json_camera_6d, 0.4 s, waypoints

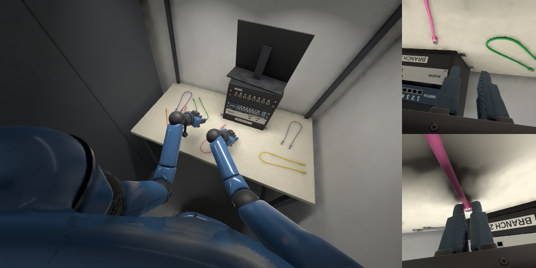R 207 25 867, 65 6 76, -52 -69 50, 11. L 7 -88 845, 53 -9 84, -73 -55 40, 26. Base. Camera 741, 0 -59 -81
{"right": {"position": [0.207, 0.025, 0.867], "rotation": [-0.557, 0.720, 0.414, -0.523, -0.692, 0.498], "gripper": 0.011}, "left": {"position": [0.007, -0.088, 0.845], "rotation": [-0.431, 0.830, 0.355, -0.731, -0.551, 0.402], "gripper": 0.026}, "base": [0.000, 0.000, 0.000]}

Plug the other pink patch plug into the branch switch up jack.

{"right": {"position": [0.258, 0.059, 0.823], "rotation": [-0.446, 0.806, 0.389, -0.691, -0.586, 0.423], "gripper": 0.006}, "left": {"position": [0.124, -0.057, 0.860], "rotation": [-0.362, 0.917, 0.165, -0.871, -0.396, 0.289], "gripper": 0.026}, "base": [0.000, 0.000, 0.000]}
